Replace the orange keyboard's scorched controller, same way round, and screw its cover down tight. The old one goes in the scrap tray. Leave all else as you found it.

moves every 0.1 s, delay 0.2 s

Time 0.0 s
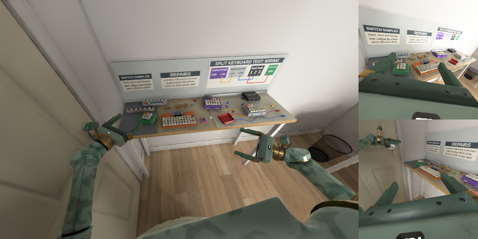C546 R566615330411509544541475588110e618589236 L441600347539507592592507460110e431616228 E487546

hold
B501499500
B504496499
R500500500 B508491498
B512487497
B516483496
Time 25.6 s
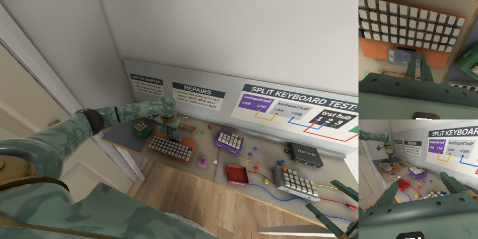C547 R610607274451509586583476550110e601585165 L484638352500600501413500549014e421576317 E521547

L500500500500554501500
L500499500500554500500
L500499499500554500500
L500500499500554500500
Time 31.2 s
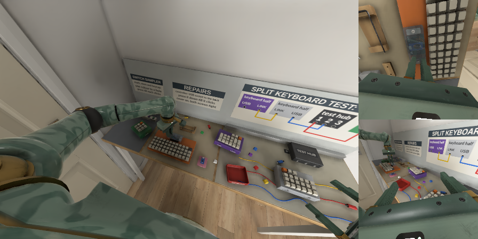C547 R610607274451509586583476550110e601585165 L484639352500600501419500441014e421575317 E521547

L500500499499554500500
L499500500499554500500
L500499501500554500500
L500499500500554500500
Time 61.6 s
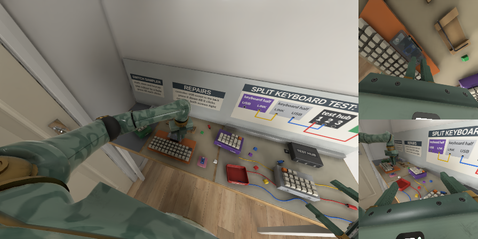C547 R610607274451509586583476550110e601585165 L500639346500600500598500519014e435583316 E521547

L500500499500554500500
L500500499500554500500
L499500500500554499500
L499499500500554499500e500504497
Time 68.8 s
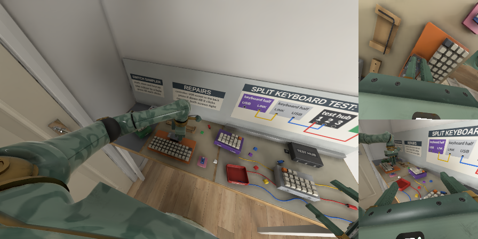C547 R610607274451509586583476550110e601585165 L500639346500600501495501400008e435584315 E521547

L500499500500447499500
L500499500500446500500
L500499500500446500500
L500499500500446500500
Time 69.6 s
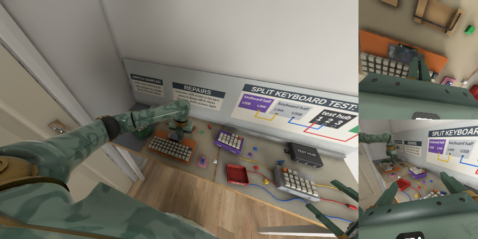C547 R610607274451509586583476550110e601585165 L500639346500600501600500496006e434582316 E521547

L500500500500446500500
L500500500500446500500
L500500500500446500500
L500500500500446500500
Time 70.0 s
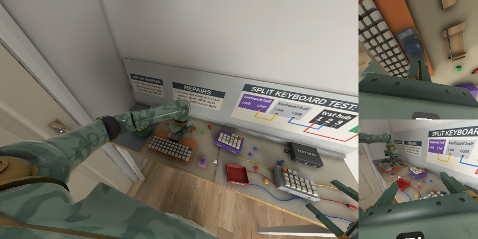C547 R610607274451509586583476550110e601585165 L500639346500600501570500571006e434582316 E521547

L500500500500446500500
L499500500500446500500
L499500500500446500500e500502499
L500500500500446500500
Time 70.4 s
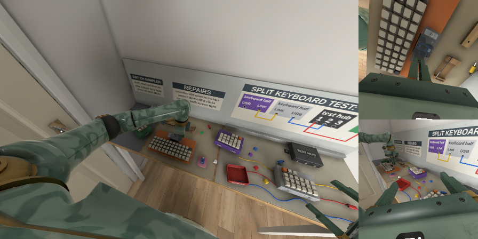C547 R610607274451509586583476550110e601585165 L500639346500600500505500600006e434582316 E521547

L500500500500446500500
L500500500500445500500
L500500500500445500500
L500500500500446500500
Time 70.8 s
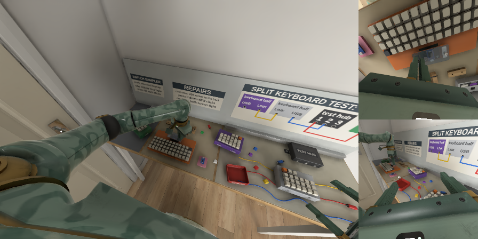C547 R610607274451509586583476550110e601585165 L500638346500600500423500563006e434582316 E521547

L500500500500446500500
L500500500500446500500
L500500500500446500500e500502498
L500500500500446500500
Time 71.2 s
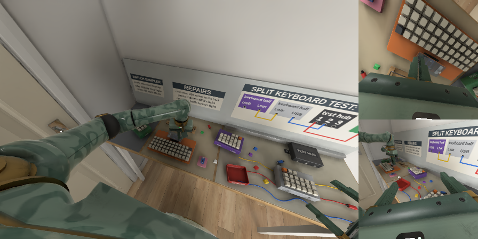C547 R610607274451509586583476550110e601585165 L500638346500600500401500485006e434581317 E521547

L500500500500446500500
L500500500500449500500
L500500500500469500500
L500500500500490500500
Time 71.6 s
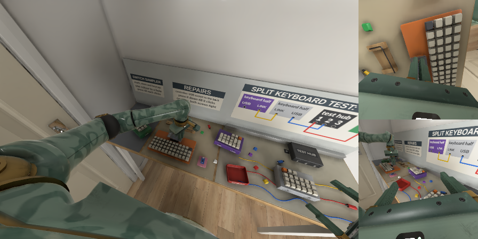C547 R610607274451509586583476550110e601585165 L500639346500600500442500418006e434581317 E521547

hold
hold
L500500500500523500510
L500500500500546500508
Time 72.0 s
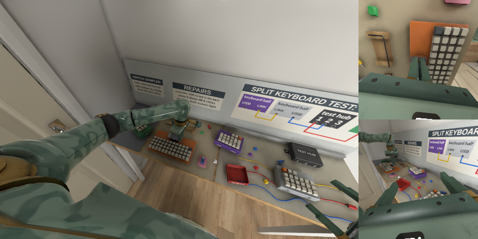C547 R610607274451509586583476550110e601585165 L500639346500600500450500413006e434581317 E521547

L500500500500554500500
L500500499500554500500
L500500499500554500500
L500499500500554500500
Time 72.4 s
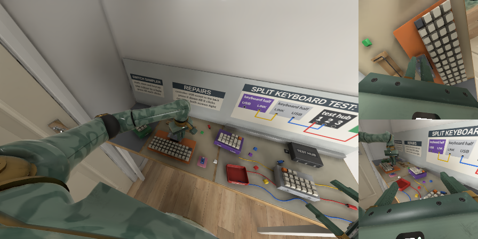C547 R610607274451509586583476550110e601585165 L500639346500600500404500472014e434581317 E521547

L499499500500554500500
L499500500500555500500
L500500500500555500500e501504497
L500499500500554500500
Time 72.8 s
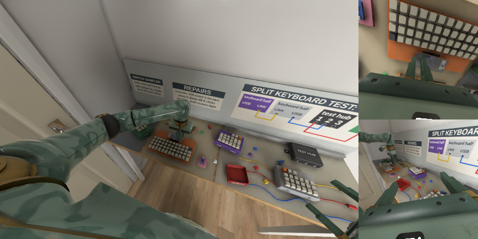C547 R610607274451509586583476550110e601585165 L500639346500600500415500552014e434581317 E521547

L500500500500554500500
L500500500500554500500
L500500499500554500500
L500499499500555500500
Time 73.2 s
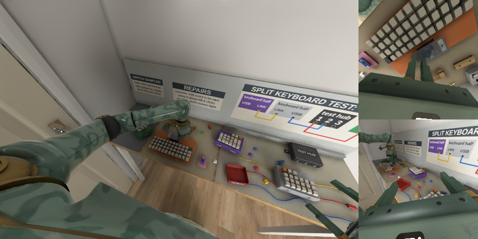C547 R610607274451509586583476550110e601585165 L500639346500600500471500596014e434582316 E521547

L500500500500555500500
L500500500500554500500
L500500500500554500500
L499499500500554500500
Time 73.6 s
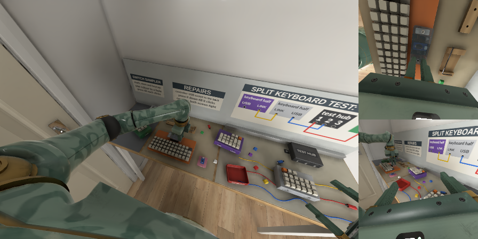C547 R610607274451509586583476550110e601585165 L500639346500600500552500586014e435582316 E521547

L499499500500554500500
L500500500500554500500e500504498
L500500499500554500500
L500499499500555500500
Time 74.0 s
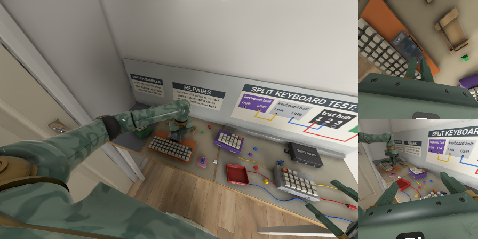C547 R610607274451509586583476550110e601585165 L500639346500600501598500519014e434582316 E521547

L500499500500555500500
L500500500500554500500
L500500500500554499500
L500500500500554499500
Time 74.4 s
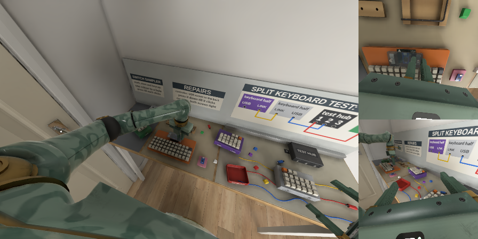C547 R610607273451509586583476550110e601585165 L500638346500600501573501432014e435583315 E521547

L500500500500554500500
L499500500500551501500
L500499500500531500500
L500499500500510500500
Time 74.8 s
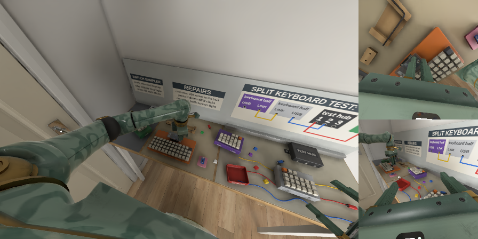C547 R610607273451509586583476550110e601585165 L500639346500600501510501401014e434583315 E521547

hold
L500500500500500500500
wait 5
L500499499500477500487
L500499499500454500500e500502498
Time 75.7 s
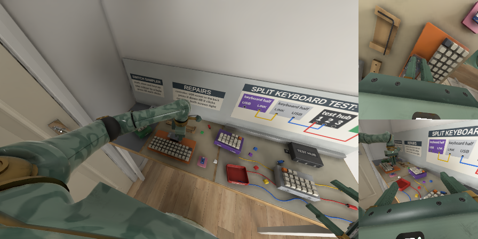C547 R610607273451509586583476550110e601585165 L500639346500600501492501400014e435583315 E521547

L499499500500446500500
L499500500500446500500
L500500500500446500500
L500500500500445500500
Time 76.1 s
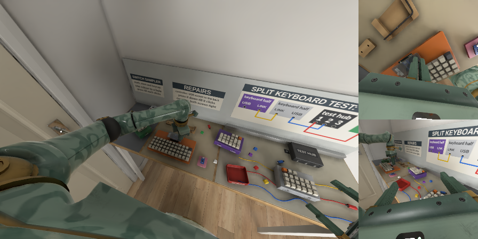C547 R610607274451509586583476550110e601585165 L500639346500600500555500416006e435583315 E521547

L500500500501445500500
L500500500501446500500
L500500500500446500500
L500500500500446500500
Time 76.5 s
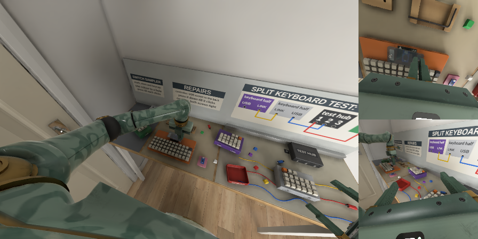C547 R610607274451509586583476550110e601585165 L500639346500600501599500485005e434582316 E521547

L500500500500446500500e500502498
L500500500500446500500
L500500500500445500500
L500500500501445500500
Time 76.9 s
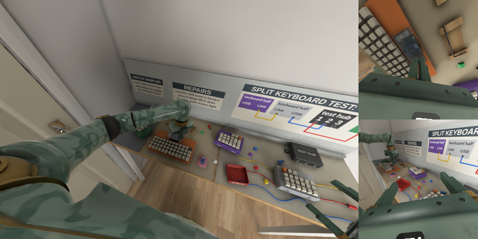C547 R610607274451509586583476550110e601585165 L500639346500600501578500562005e435583316 E521547

L500500500501446500500
L500500500500446500500
L500500500500446499500
L500500500500446499500
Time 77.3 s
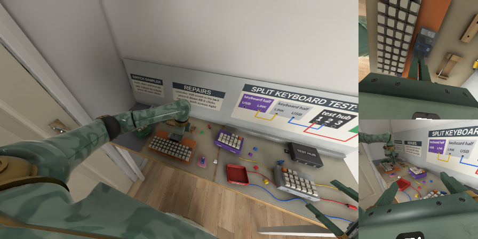C547 R610607274451509586583476550110e601585165 L500639346499600501516499599005e435582316 E521547

L500500500500445500500
L500500500500445500500e501502499
L500500500500446500500
L500500500500446500500
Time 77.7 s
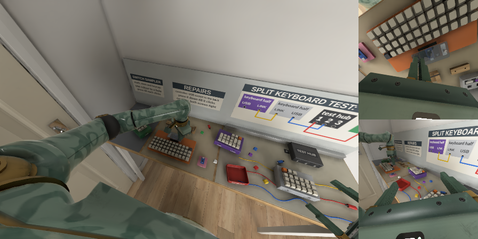C547 R610607274451509586583476550110e601585165 L500639346500600500438500578005e434581316 E521547

L500500500500446500500
L500500500500446500500
L500500500501446500500
L499500500501445500500
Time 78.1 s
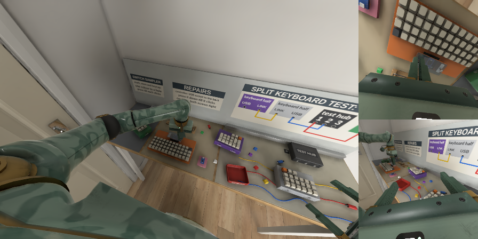C547 R610607274451509586583476550110e601585165 L500639346500600500400500507005e434581316 E521547

L499500500500446500500
L500500500500450500500
L500500500500469500500e500502498
L500500500500489500500
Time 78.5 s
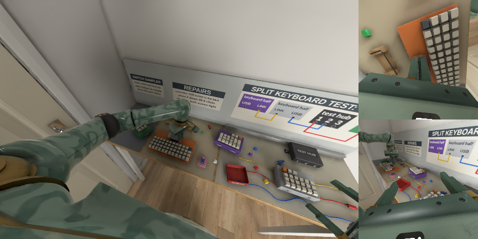C547 R610607274451509586583476550110e601585165 L500639346500600500435500424005e434580317 E521547

hold
hold
L500498500500501500510
L500495500500500500508
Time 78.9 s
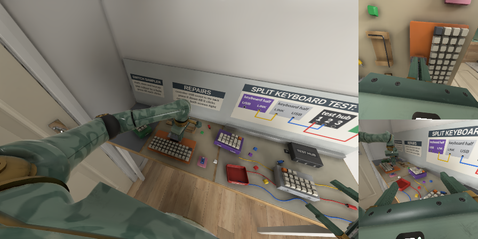C547 R610607274451509586583476550110e601585165 L500639346500600500450500413005e434581317 E521547

L499491500
L499489500
L500492499
L500495499500504500500
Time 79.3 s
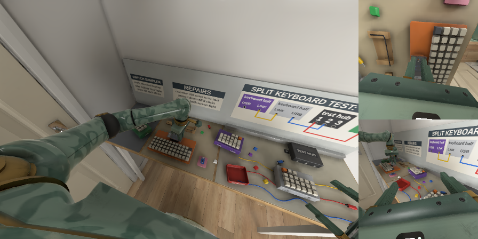C547 R610607274451509586583476550110e601585165 L500636346500600500450500413015e434580318 E521547

L500497500500524500500
L500499500500544500500
L500500500500553500500
L500500500500554500500
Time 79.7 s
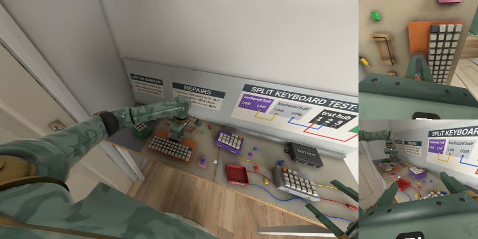C547 R610607274451509586583476550110e601585165 L500634346500600501430500428013e434579318 E521547

L500499500499554500500
L500499499499555500500e502505497
L500500499500555500500
L500500500500554500500
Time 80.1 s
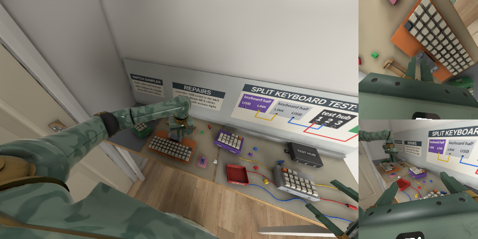C547 R610607274451509586583476550110e601585165 L500634346500600500400500503013e434580317 E521547

L500500501500554500500
L500500500500555500500
L499500499500555500500
L499499500500554500500
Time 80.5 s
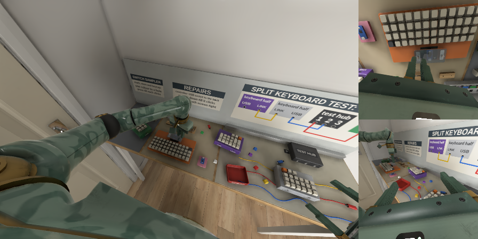C547 R610607274451509586583476550110e601585165 L500634346500600500428500569013e434581317 E521547

L500500500500554500500e501504498
L500500500500554500500
L500500500500554500500
L500499500501552500540
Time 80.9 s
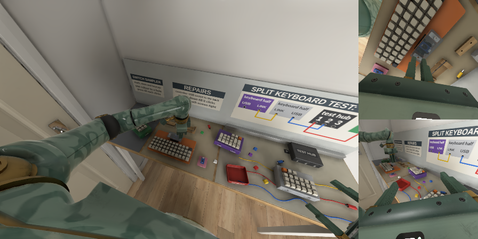C547 R610607274451509586583476550110e601585165 L500634346500600500503500600013e435582316 E521547

L499500500504536499540
L497500501507521498540
L496500503511519498540
L495501504516523497539
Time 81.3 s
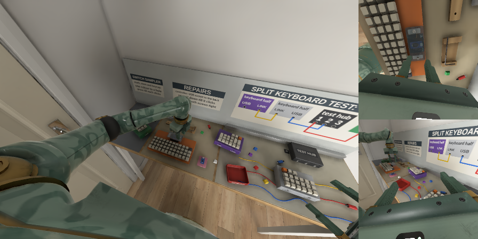C547 R610607274451509586583476550110e601585165 L500634346501600504570496571059e432583315 E521547

L494501504518526498500
L494500503519527500500
L494500503520526502500
L494500503521526503500
